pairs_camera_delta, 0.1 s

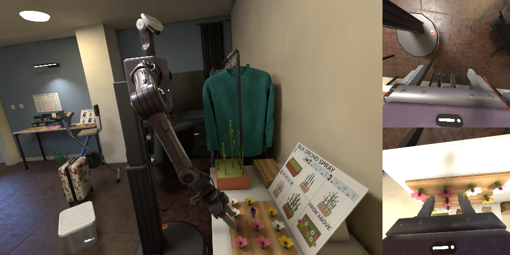R 164 367 744, 65 75 13, 10 -25 96, 58. L -160 66 1503, 10 97 24, 4 -24 97, 110. Base. Camera 614, -10 -97 -24

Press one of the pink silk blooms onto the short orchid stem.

R: position x=+6 y=+7 z=+1 | L: position x=-1 y=+0 z=+0 rotation rx=+0.0 ry=+0.0 rz=-0.1 | base forward=+0 left=+0 turn_left=+0.0
